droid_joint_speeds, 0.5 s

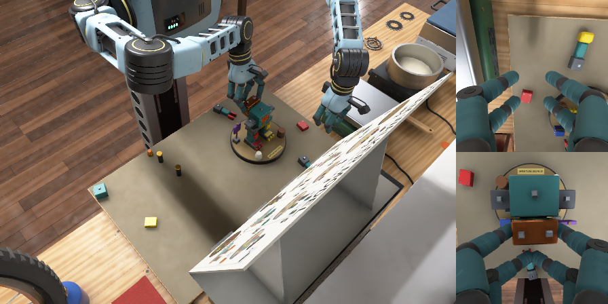R joints 102 10 -104 118 -101 80 17, 351 29 1010, 28 -2 -96, 3 -100 3, 41, tips 19 -26 129, 19 31 131, -19 5 124, -19 -5 125. L joints 93 32 -104 77 -84 79 -44, 552 170 986, 0 0 -100, 3 -100 0, 31, tips 19 24 131, 19 -24 131, -19 -23 131, -19 23 131. Torso joints 766. Base. Camera 853 -526 1796, -42 40 -81, 67 74 2

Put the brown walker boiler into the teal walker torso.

[0.04, 0.02, 0.05, 0.03, 0.05, 0.04, -0.01, 0.77, 0.000, 0.000, 0.000, 0.000, 0.000, 0.000, 0.000, 0.000, 0.000, 0.000, 0.000, 0.000, 0.01, 0.01, 0.00, 0.03, 0.00, 0.00, 0.02, 0.72, 0.000, 0.000, 0.000, 0.000, 0.000, 0.000, 0.000, 0.000, 0.000, 0.000, 0.000, 0.000, 0.000, 0.000, 0.000, 0.000]
